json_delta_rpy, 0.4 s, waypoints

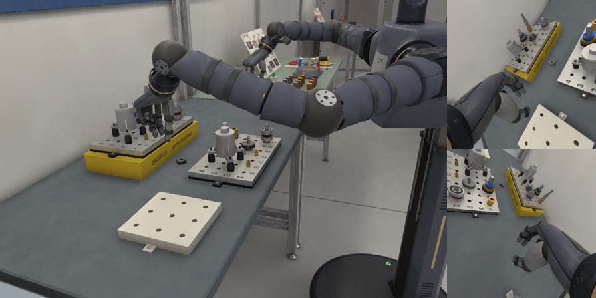R 492 -324 163, 1 -1 -100, 83 55 1, 31, tips 15 24 124, 24 70 125, 6 70 126, -10 40 66, -21 39 59. L 690 300 192, 0 0 -100, -70 71 0, 31, tips 15 -23 124, 24 -69 125, 6 -70 125, -10 -40 66, -22 -39 59. Base. Camera 425 1098 504, 13 -91 -40, -99 -12 -4

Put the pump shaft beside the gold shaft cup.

{"right": {"position": {"x": -25.8, "y": -162.0, "z": -19.9}, "rotation": {"roll": 0.5, "pitch": 0.7, "yaw": -4.3}, "thumb": {"thumb_x": 0.1, "thumb_y": -0.1, "thumb_z": 0.0}, "index": {"index_x": 0.2, "index_y": 0.4, "index_z": 0.3}, "middle": {"middle_x": 0.0, "middle_y": 0.2, "middle_z": 0.1}, "ring": {"ring_x": 0.0, "ring_y": 0.0, "ring_z": 0.2}, "little": {"little_x": 0.2, "little_y": 0.5, "little_z": 0.4}}, "left": {"position": {"x": 0.1, "y": 0.1, "z": -0.2}, "thumb": {"thumb_x": -0.2, "thumb_y": 0.3, "thumb_z": 0.0}, "middle": {"middle_x": 0.0, "middle_y": 0.2, "middle_z": 0.0}, "ring": {"ring_x": 0.0, "ring_y": 0.1, "ring_z": -0.5}, "little": {"little_x": 0.2, "little_y": 0.0, "little_z": 0.1}}}
